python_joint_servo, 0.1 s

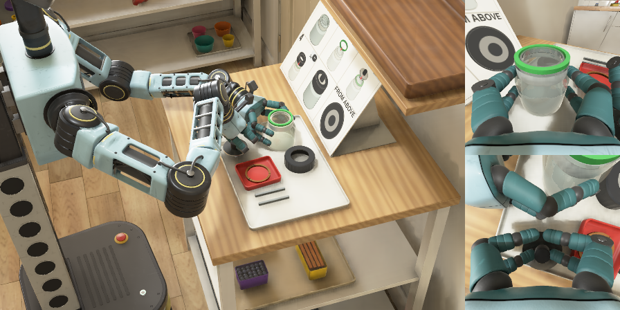R joints 68 55 -76 121 -121 78 -38, 484 -167 34, 38 9 -92, 23 -97 0, 4, tips 19 -11 106, 19 9 104, -19 17 109, -19 -17 108. L joints 35 -8 -32 63 -107 39 -153, 587 -179 48, 37 -90 -21, -92 -38 0, 66, tips 19 40 131, 19 -42 131, -19 -45 131, -19 43 131. Torso joints 563. Camera -4 -1359 1222, 26 67 -69, 92 -40 -5
right.servo_j([1.183, 0.967, -1.325, 2.113, -2.117, 1.364, -0.664])
right.gripper.move(0.004)
right.move_thumb(0.019, -0.011, 0.106)
right.move_index(0.019, 0.009, 0.104)
right.move_middle(-0.019, 0.017, 0.109)
right.move_ring(-0.019, -0.017, 0.108)
left.servo_j([0.606, -0.146, -0.562, 1.108, -1.862, 0.689, -2.669])
left.gripper.move(0.066)
left.move_thumb(0.019, 0.040, 0.131)
left.move_index(0.019, -0.042, 0.131)
left.move_middle(-0.019, -0.045, 0.131)
left.move_ring(-0.019, 0.043, 0.131)
torso.move(0.563)

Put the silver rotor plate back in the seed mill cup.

right.servo_j([1.238, 0.999, -1.270, 2.130, -2.031, 1.431, -0.658])
right.move_thumb(0.019, -0.011, 0.105)
right.move_index(0.019, 0.008, 0.104)
right.move_middle(-0.019, 0.009, 0.103)
right.move_ring(-0.019, -0.008, 0.103)
left.servo_j([0.604, -0.148, -0.559, 1.104, -1.856, 0.688, -2.677])
left.gripper.move(0.051)
left.move_thumb(0.018, 0.006, 0.124)
left.move_index(0.026, 0.007, 0.112)
left.move_middle(-0.012, 0.011, 0.112)
left.move_ring(-0.012, -0.008, 0.112)
